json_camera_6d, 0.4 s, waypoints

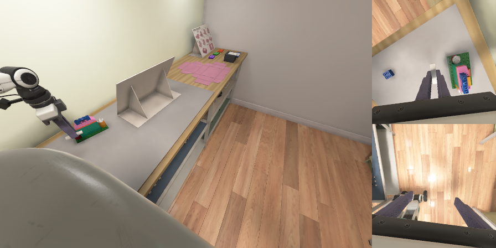R 443 206 162, 0 70 72, 77 46 -44, 128. L -498 42 578, 1 70 72, -62 -56 55, 15. Base. Head 30 46. Camera 566, 0 -70 -72
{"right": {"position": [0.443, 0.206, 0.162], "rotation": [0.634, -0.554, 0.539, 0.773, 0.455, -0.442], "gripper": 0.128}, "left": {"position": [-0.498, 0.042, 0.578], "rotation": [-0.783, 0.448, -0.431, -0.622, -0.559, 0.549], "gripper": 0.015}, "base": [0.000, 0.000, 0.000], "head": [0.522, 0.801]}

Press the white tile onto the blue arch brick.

{"right": {"position": [0.444, 0.206, 0.163], "rotation": [0.634, -0.553, 0.540, 0.773, 0.454, -0.443], "gripper": 0.128}, "left": {"position": [-0.513, -0.033, 0.616], "rotation": [-0.747, 0.480, -0.460, -0.664, -0.534, 0.522], "gripper": 0.000}, "base": [0.000, 0.000, 0.000], "head": [0.520, 0.801]}
